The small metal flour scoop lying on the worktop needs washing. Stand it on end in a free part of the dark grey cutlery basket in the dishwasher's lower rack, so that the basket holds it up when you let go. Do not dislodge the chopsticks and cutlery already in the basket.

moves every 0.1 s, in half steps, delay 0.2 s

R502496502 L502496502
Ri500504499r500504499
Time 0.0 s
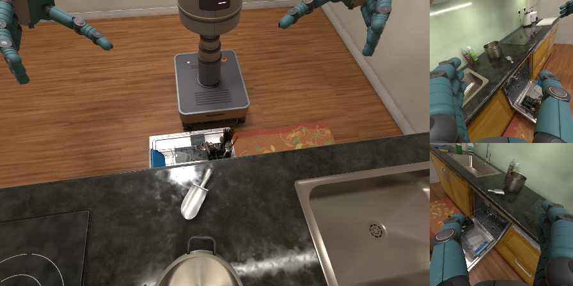C563 R392605375565536433438473426201t500381732i537616735m500616735r463616735e359475482 L574589386441525423428527564202t500620732i537383734m500383734r463383734e624465498

Ri500517493r500517493
Ri500528487r500528487
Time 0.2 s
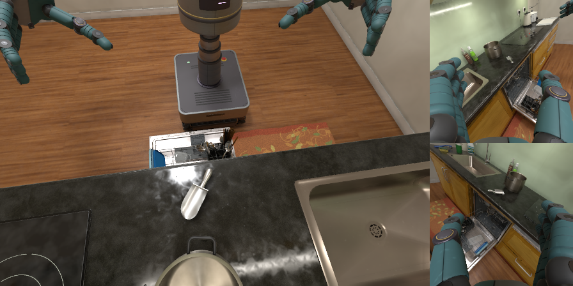C563 R392605375565536433438473426201t500381732i537616735m500616735r463616735e359475482 L574589386441525423428527564202t500620732i537383734m500383734r463383734e624465498

Ri500537478r500537478
Ri500527482r500527482
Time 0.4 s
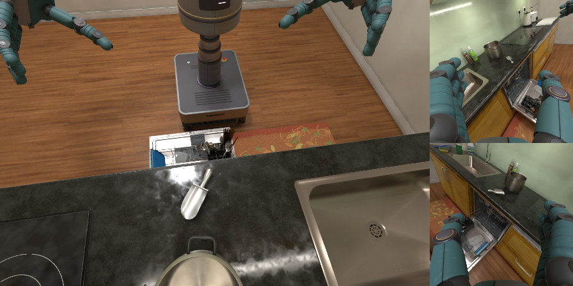C563 R392605375565536433438473426201t500381732i537626731m500616735r463626731e359475482 L574589386441525423428527564202t500620732i537383734m500383734r463383734e624465498

Ri500519485r500519485
Ri500510491r500510491
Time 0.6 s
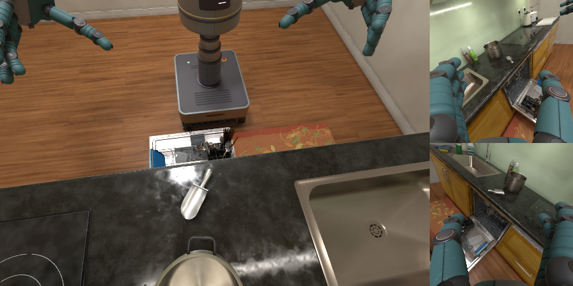C563 R392605375565536433438473426201t500381732i537650718m500616735r463650718e359475482 L574589386441525423428527564202t500620732i537383734m500383734r463383734e624465498

Ri500506495r500506495
Rt500501500 Lt500499500i500501500m500501500r500501500
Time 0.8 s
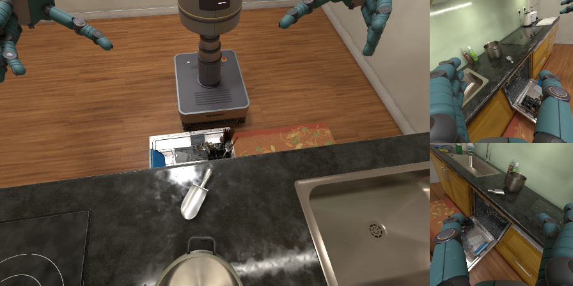C563 R392605375565536433438473426201t500380732i537660710m500616735r463660710e359475482 L574589386441525423428527564202t500620732i537383734m500383734r463383734e624465498

R506498500500498502500t500506500m500494500 L498498498t500494500i500506500m500506500r500506500
R516500493498496506500t500512500m500489500 L492500488t500488500i500512500m500512500r500512500
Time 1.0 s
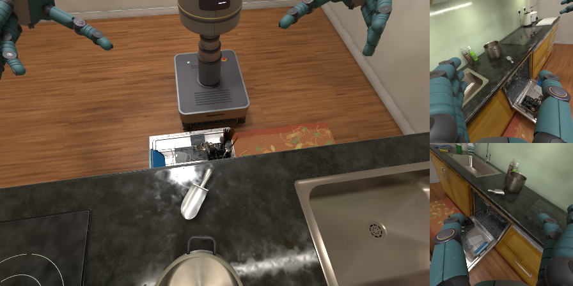C563 R392605375565536433438473426201t500380732i537664706m500616735r463664706e359475482 L574589386441525423428527564202t500620732i537383734m500383734r463383734e624465498

R531502483497492514500t500511500m500489500 L479500473502496496500t500489500i500512500m500512500r500512500
R547506472497488520500t500510499m500489499 L468500457508490490500t500490500i500511500m500511500r500511500
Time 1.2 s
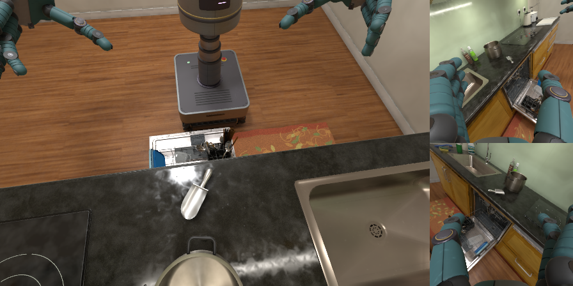C563 R393605375565537433439472426200t500384732i537664706m500613735r463664706e359475482 L573589386441525423428527564200t500616732i537387735m500387735r463387735e624465498

R564510459497482528500t500507499m500489499 L458498444517482479500t500493500i500511500m500511500r500511500
R580516449496478536500t500506500m500489500 L451496436525478471500t500494500i500511500m500511500r500511500
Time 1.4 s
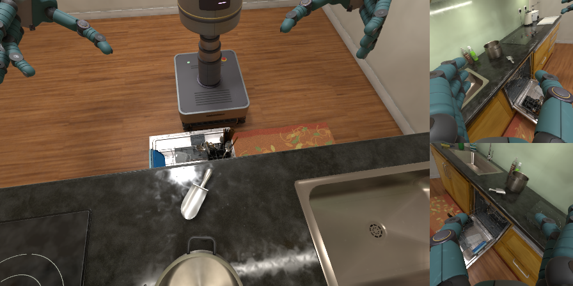C563 R396606373565539435443468424184t500392732i537664706m500605735r463664706e360475481 L571590382443526422427528563183t500608732i537396735m500396735r463396735e623466496

R596518442494474542500t500506500m500488500 L445494432533478469500t500494500i500511500m500511500r500511500
R602520440496474546500t500507500m500487500 L447496434541478468500t500493500i500511500m500511500r500511500e407436488
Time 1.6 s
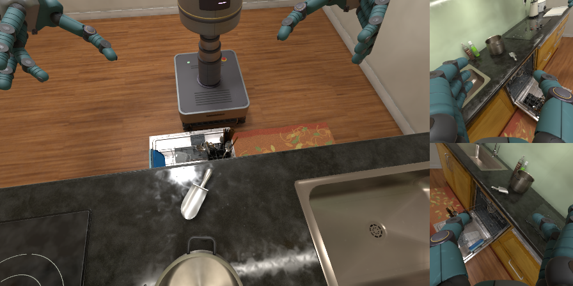C563 R403608368565544439452462421172t500397732i537664706m500597734r463664706e363474478 L567591376450535421425529560172t500604732i537403735m500403735r463403735e619462495

R600518442496476546500t500508500m500488500 L449494438545480476500t500492500i500511500m500511500r500511500e425456485
R594514444496478542500t500508500m500488500 L454492444545484486500t500491499i500511500m500511500r500511500
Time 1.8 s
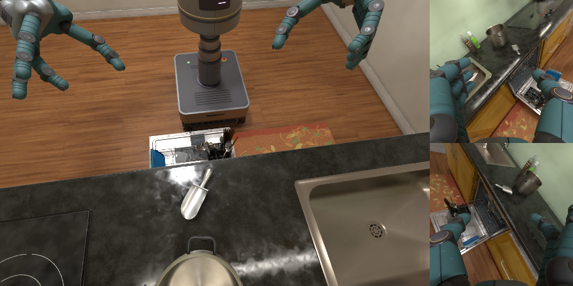C563 R413611362564552444466454418162t500400732i537664706m500590735r463664706e367473473 L562591368460548422424530558162t500600733i537410735m500410735r463410735e610456493

R586514450496480540500t500508500m500487500 L462494448542486494500t500491499i500511500m500512500r500512500
R574512457495482534500t500509500m500488500 L472496455534490501500t500491499i500512500m500512500r500512500
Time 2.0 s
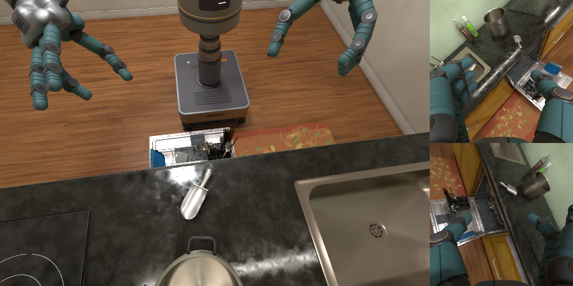C563 R422614356561561449481448416149t500405732i537664706m500582734r463664706e374471468 L557592362469563429422526557151t500595733i537417735m500416735r463416735e603451492

R563510465495486528500t500510500m500488500 L483494465526494507500t500490500i500512500m500512500r500512500
R553508472495488524500t500510499m500488500 L489494472521494513500t500489500i500512500m500512500r500512500e559570473
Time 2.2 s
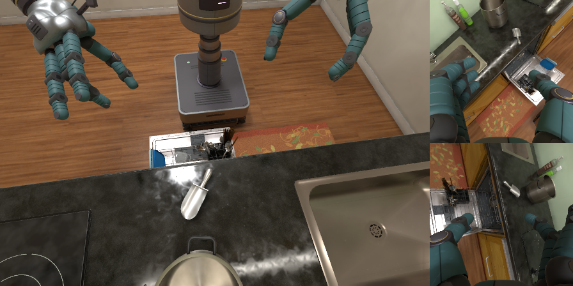C563 R430616351556568452495446416137t500409732i537664706m500574734r463664706e380469463 L553592357472573438420519557138t500590732i537423735m500424735r463424735e602452490

R553506474495488522500t500510499m500488500e541504468 L485494475519496515500t500489500i500512500m500512500r500512500
R565510465495484528500t500510500m500488500e550508460 L479498467521496521500t500489500i500512500m500512500r500512500
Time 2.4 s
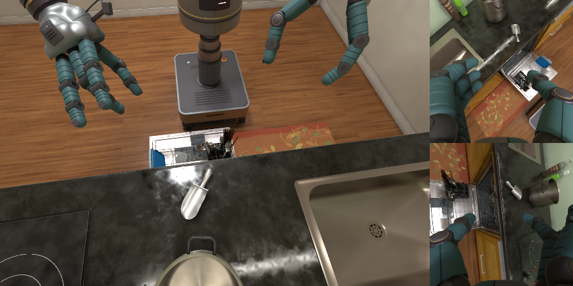C563 R436618347553572454504444417125t500414732i537664706m500568734r463664706e386468459 L551593354472578445418511557126t500585732i537431735m500431735r463431735e608458488

R580518453496480536500t500511500m500488500e574510447 L478502459525496529500t500489500i500512500m500512500r500512500
R596518444494478538500t500511501m500488496e603508436 L480504453526496537500t500489500i500512500m500512500r500512500
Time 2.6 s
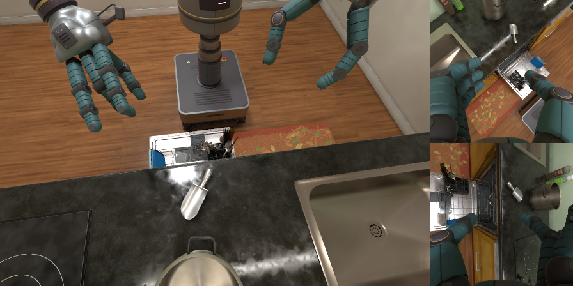C563 R441619344549575456512444418112t500420731i537664706m500560734r463664706e390468456 L549592351469581450417502556112t500578732i537438735m500438735r463438735e612464485

R594518446494478538500t500510500m500488488e625504437 L484506457522498539500t500488500i500512500m500512500r500512500e536618446
R588516450494480538500t500512500m500489482e638506442 L482504459518500539500t500488500i500512500m500512500r500512500e524614449
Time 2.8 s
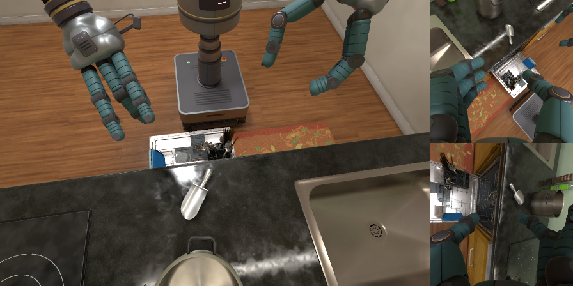C563 R449622339543580459526445421099t500426732i537664706m500553734r463664706e396469451 L546592347461582458416488554099t500572732i537445735m500445735r463445735e617473481

R586516452494480538500t500512500m500488481e648510446 L476502461512502540500t500488500i500512500m500512500r500512500e520620451
R586520452492478538500t500512500m500496490e658518449 L476504461510502540500t500488500i500506500m500506500r500506500
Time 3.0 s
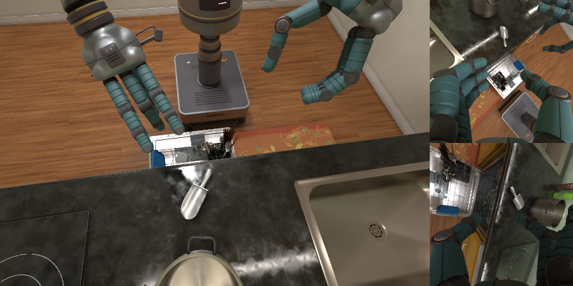C563 R458624333536584460539448424083t500432732i537664706m500544726r463664706e407469445 L545593342451579465419472551085t500566732i537452735m500452735r463452735e621485475

R588526446492476540500t500512499m500497494e670530453 L478508459508502540500t500488500i500505500m500505500r500505500
R594534440492476544500t500512492m500498498e682550456 L476508457504502536500t500488500i500504500m500504500r500504500
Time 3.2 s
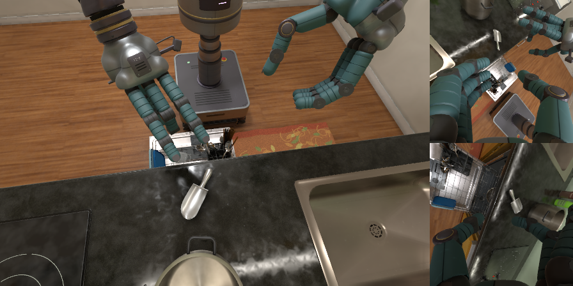C563 R466627328529588462551452429069t500439732i537664706m500536714r463664706e420470441 L541593339440574469424459551071t500559732i537459735m500460735r463460735e622495470

R595544436492474548500t500512486e695568464 L474510461501502528500t500488500
R589552436490474548500t500511482e697588470 L477506469t500493500i500501500m500501500r500501500
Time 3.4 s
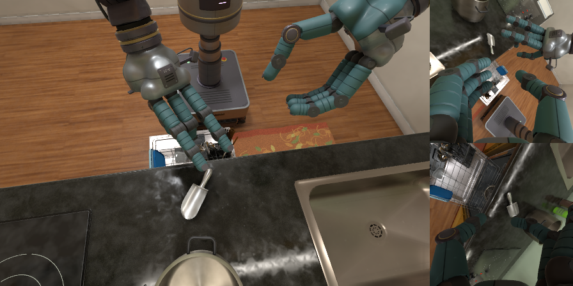C563 R475630322521590462564458435062t500446731i537664706m500536711r463664706e435472436 L539594334430566473431448550062t500552732i537461735m500462735r463462735e623507466

R572554443490478542500t500511483e669596477 L483500481t500495499i500504499m500503499r500503499
R548554454489482534500t500509496i500498502m500495498r500498502e627596483 L488496495t500498500i500501500m500500499r500500499
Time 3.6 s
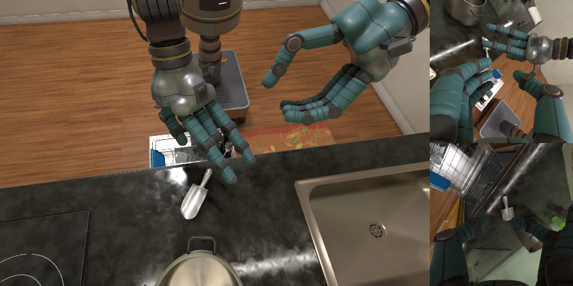C563 R484635315510592462576468443051t500454723i537664706m500534711r463664706e452478432 L537595330424560474436441550053t500545732i537464735m500464735r463464735e622517462

R523548467489488524500t500496505i500500501m500500499r500500501 Lm500501500r500501500
R505538480493492514500t500497500m500501500 Lt500492498i500503499m500503499r500503499
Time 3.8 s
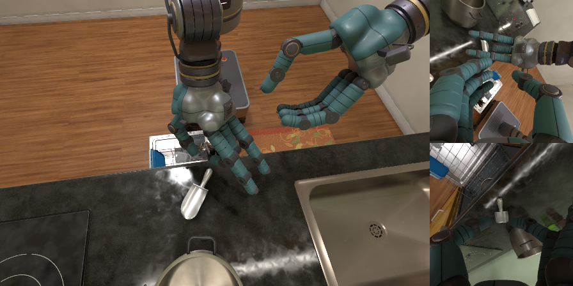C563 R491641309500592461583478449043t500462711i537664706m500534711r463664706e468487430 L535595328424559474437441550050t500543732i537465734m500465734r463465734e620520460

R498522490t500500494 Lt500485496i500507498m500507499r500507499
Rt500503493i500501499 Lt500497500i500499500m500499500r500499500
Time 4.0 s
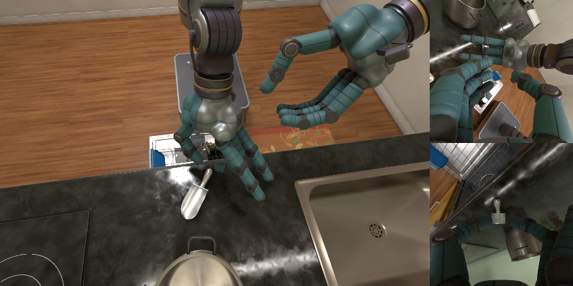C563 R493645306495591459587484454043t500461715i537664707m500532710r463664707e477495428 L535595328424560473436441550049t500542732i537465735m500465734r463465734e620519460

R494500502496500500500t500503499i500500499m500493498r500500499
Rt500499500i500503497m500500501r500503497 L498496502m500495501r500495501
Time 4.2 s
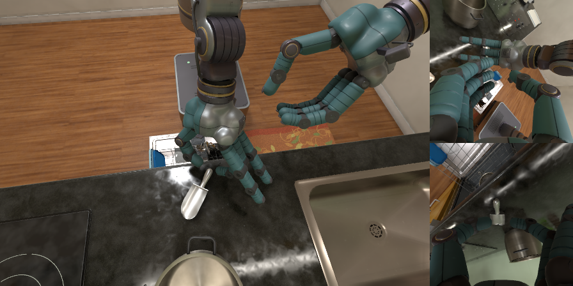C563 R493648305494591459588485455043t500462709i537661709m500534710r463662709e479498428 L535595328424560473436442550037t500534730i537469733m500469733r463469733e620519460

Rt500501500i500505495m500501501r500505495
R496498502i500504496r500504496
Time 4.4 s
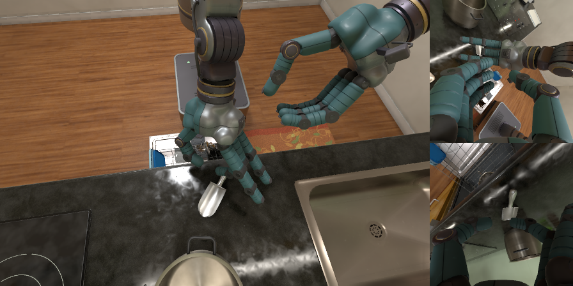C563 R493647305494590457588484455039t500463709i537659711m500531709r463659711e480498428 L535595328424560473436442550042t500537731i537466734m500466734r463466734e621519460

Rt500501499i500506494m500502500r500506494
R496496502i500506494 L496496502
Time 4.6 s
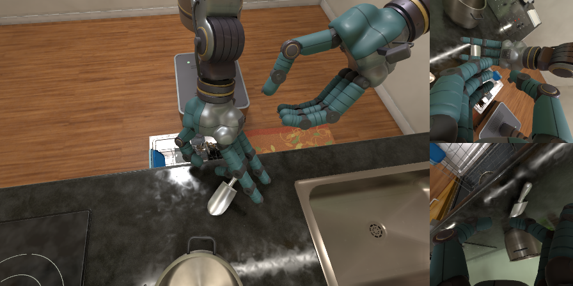C563 R493648305494590457588484455041t500463709i537659711m500533711r463659711e480498428 L536595328424560473436442550045t500538731i537465734m500465734r463465734e620519460

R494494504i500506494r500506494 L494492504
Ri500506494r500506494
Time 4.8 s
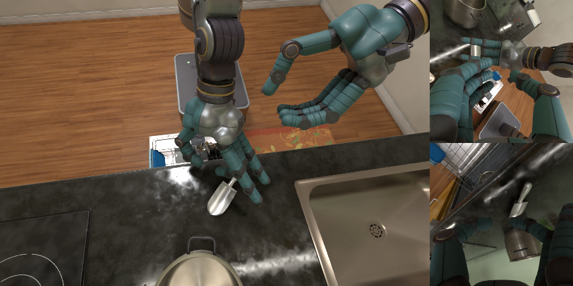C563 R493648305494590457588484455042t500463708i537658712m500534711r463658712e480498428 L535595328424560473436442550045t500538731i537465734m500465734r463465734e620519460

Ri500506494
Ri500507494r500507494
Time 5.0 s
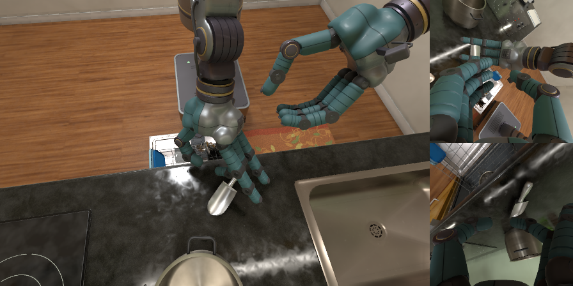C563 R493648305494590457588484455042t500464708i537658712m500534711r463658712e480498428 L535595328424560473436442550045t500538732i537465734m500465734r463465734e620519460

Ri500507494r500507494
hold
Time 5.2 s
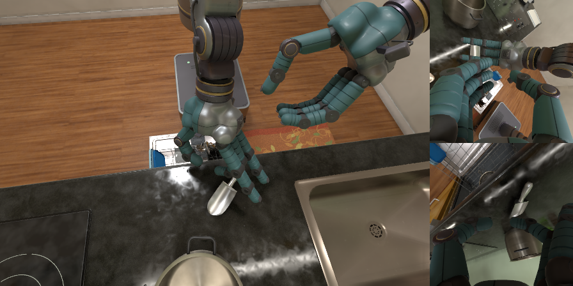C563 R492647305494590457588484455042t500464708i537657713m500534711r463657713e480498428 L535594329424560473436442550045t500538732i537465734m500465734r463465734e620519460

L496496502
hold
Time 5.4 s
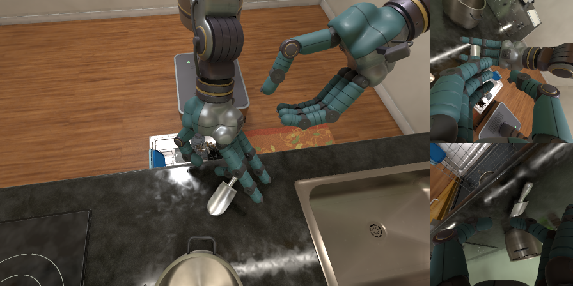C563 R493647305494590457588484455042t500464708i537663708m500534711r463663708e480498428 L535594328424560473436442550045t500538732i537465734m500465734r463465734e620519460

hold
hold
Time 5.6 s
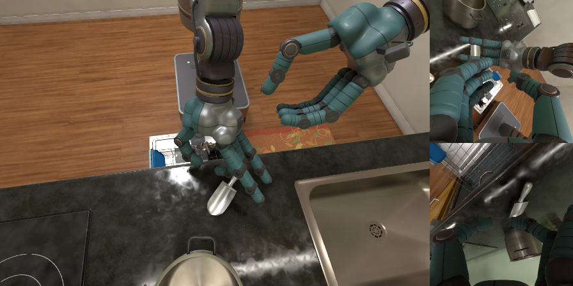C563 R493647305494590457588484455042t500464708i537664707m500534711r463664707e480498428 L535594328424560473436442550045t500538732i537465734m500465734r463465734e620519460

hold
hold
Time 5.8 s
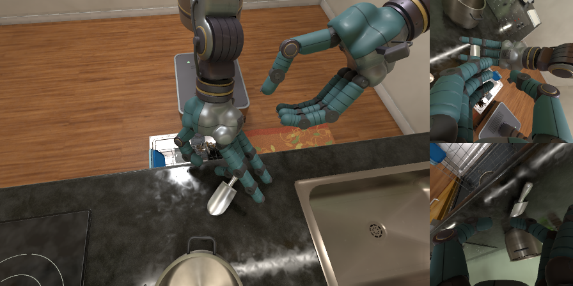C563 R493647305494590457588484455042t500464708i537664707m500534711r463664707e480498428 L535594328424560473436442550045t500538732i537465734m500465734r463465734e620519460

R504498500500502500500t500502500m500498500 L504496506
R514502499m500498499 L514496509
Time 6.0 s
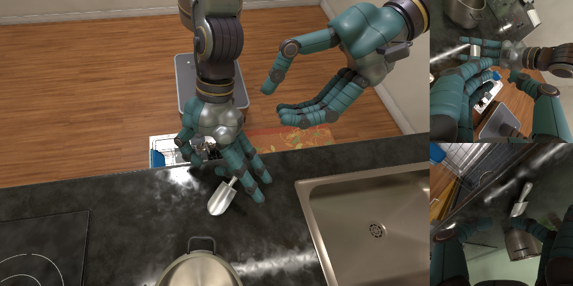C563 R493647305494590457588484455042t500464708i537664707m500534711r463664707e480498428 L535594328424560473436442550045t500538732i537465734m500465734r463465734e620519460

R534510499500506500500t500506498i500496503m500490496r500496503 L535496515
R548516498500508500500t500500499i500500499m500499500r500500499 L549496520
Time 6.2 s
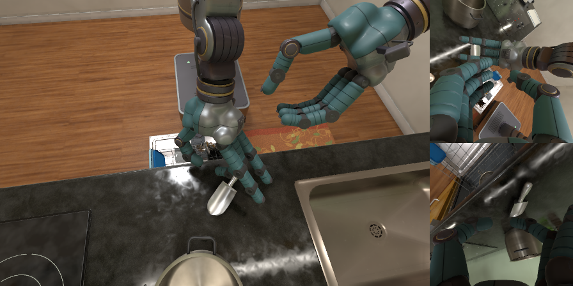C563 R493648304494590457588484454040t500464708i537664707m500533711r463664707e480498428 L536594329425560473436442550045t500538732i537465734m500465734r463465734e621519461

R564520495498510500500t500504498i500498501m500493498r500498501 L567496525
R566520493498510500500t500500501i500503497m500502502r500503497 L575496531
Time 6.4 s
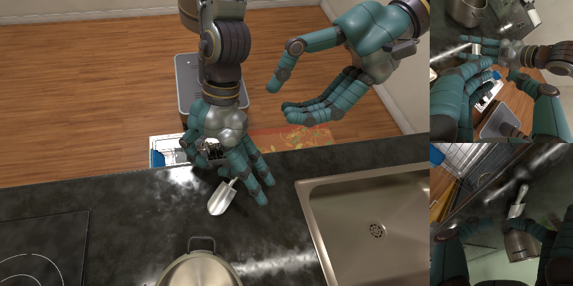C563 R497649304493590458587484452033t500467707i537661709m500528708r463661709e482500428 L540594330425560473436442550045t500538732i537465734m500465734r463465734e622518462

R562526491498508500500t500502500i500500501m500496499r500500501 L573494529
R550530490498508500500t500500501i500502498m500503502r500502498 L559496526e519520515
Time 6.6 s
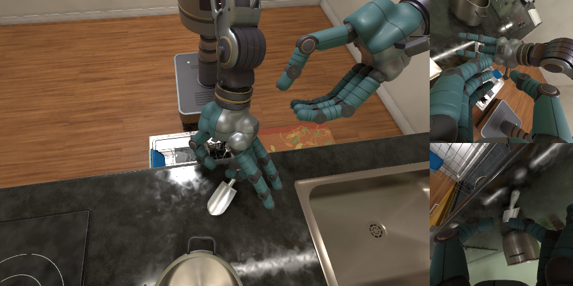C563 R503652303492590458585484449032t500467706i537662708m500527709r463662708e487505428 L547595333425560473436442550045t500538732i537465734m500465734r463465734e625518465

R529538487 L537496516e508520506
R513542485498502498500 L520498509
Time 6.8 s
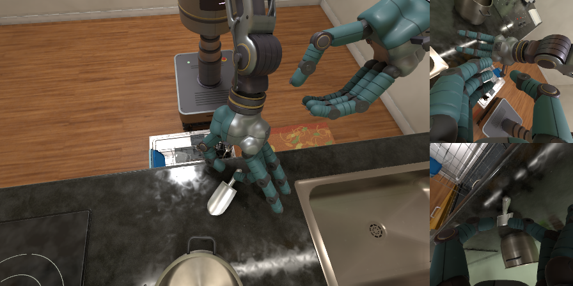C563 R510654302490591459583485446031t500468707i537664707m500527709r463664707e492511429 L554594335425560472436442550045t500538732i537465734m500464734r463464734e629518468

R495540484i500504496r500504496 L506496506
R493536486i500504497r500504497 L502496504
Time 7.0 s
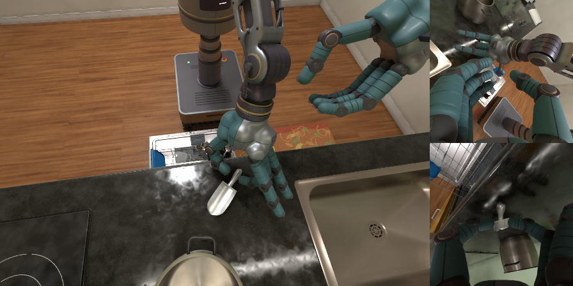C563 R512659301488591459582486444033t500468708i537659711m500529710r463659712e495518428 L558594337424559472436442550045t500538732i537465734m500464734r463464734e631519470

R490526490 L498496502
R492518496i500506494r500506494 L496496502
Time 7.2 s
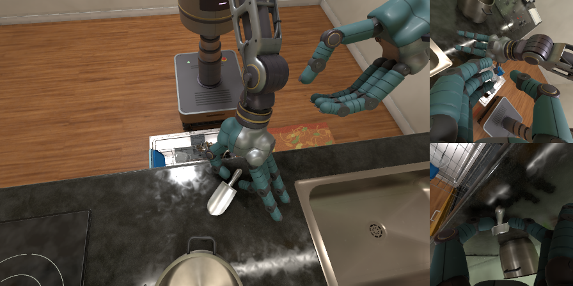C563 R512663299488591459582485444033t500468708i537658712m500529710r463658712e494525427 L559595337424560473436442550045t500538732i537465734m500464734r463464734e631519471

R494506498
Rt500499502 L496496502
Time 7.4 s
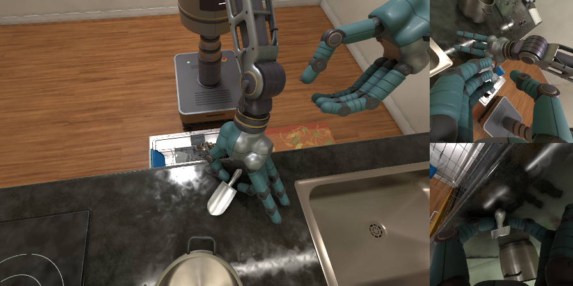C563 R512666298489591459582485444033t500468707i537661710m500530711r463661710e493529426 L559594337424560473436442550045t500538732i537465734m500464734r463464734e631519471

hold
hold
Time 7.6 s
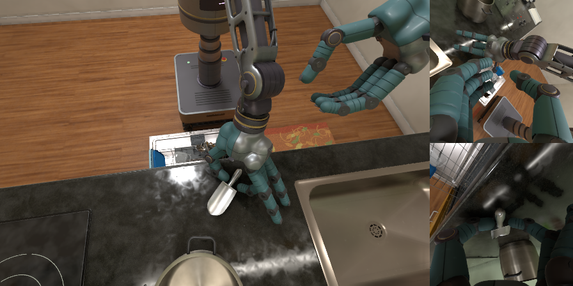C563 R512666298489590459582485444032t500469706i537663707m500530711r463663707e493530426 L559594337424560473436442550045t500538732i537465734m500464734r463464734e631519471

Rt500498503
Rt500500502m500497500
R496504502t500503502m500495500
R496502502m500495500
